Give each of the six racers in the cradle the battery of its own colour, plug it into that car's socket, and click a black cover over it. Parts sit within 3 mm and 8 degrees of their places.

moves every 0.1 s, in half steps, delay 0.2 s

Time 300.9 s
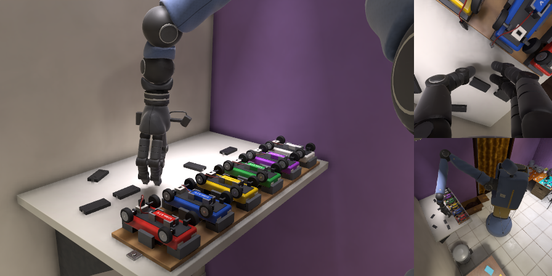C519 R471594456497600496475496403031t500473676i515526678m485526678e561438457

R506500508504550495500
R505498506503536497500
R504496501502518499500
hold
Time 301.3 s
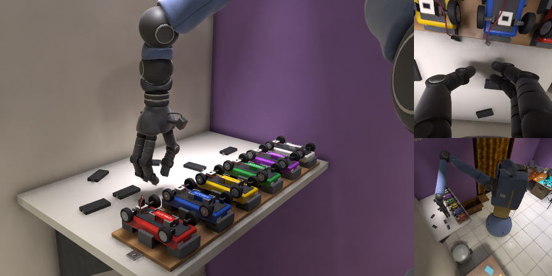C519 R472594458500600499439499421031t500473676i515526678m485526678e562441459

hold
R501496496
R491498483
R478498468e475512505
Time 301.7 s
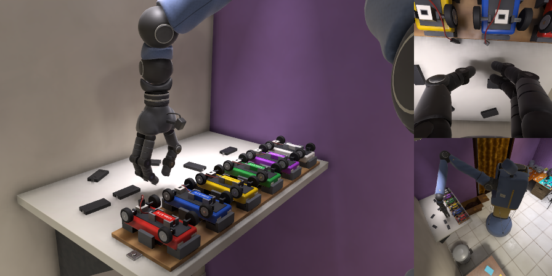C519 R473594458500600500439500421031t500473676i515526678m485526678e561441459

R466498454e465514504
R459496444e459518504
R458498439e456522506
R462498445e458516502
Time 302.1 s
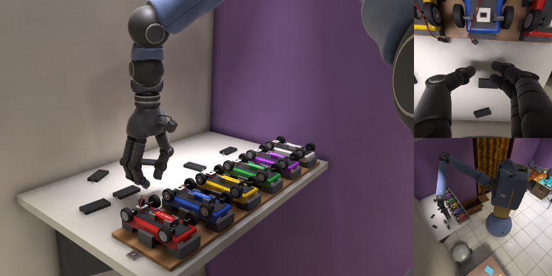C519 R464594448500600500439500421031t500473676i515526678m485526678e555443459

R470496455
R480496469
R491496483
hold
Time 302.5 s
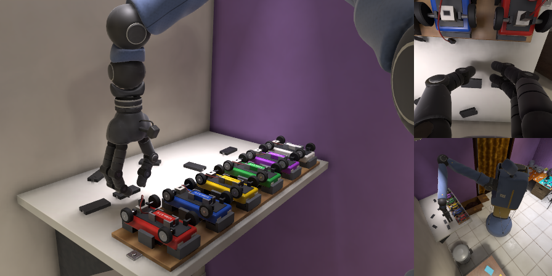C519 R459594440500600500439500421031t500473676i515526678m485526678e547445458

hold
hold
R521502513498518501500t500505500i500494500m500495500
R541508529494534500500
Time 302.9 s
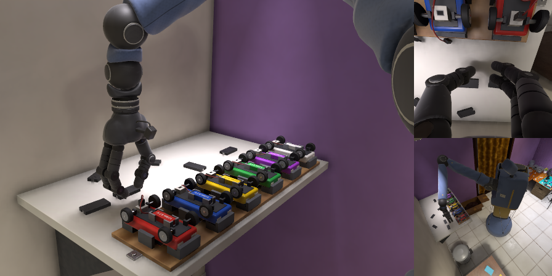C519 R459594440500600500438500422031t500473676i515526678m485526678e547445459

R559512541492544498500i500494500m500495500
R564512545493548496500t500501500i500499500m500499500e555516517
R564512545493548496500t500505498i500495498m500495498e553510512
R559514539493546496500t500503500i500498500m500497500e548508508
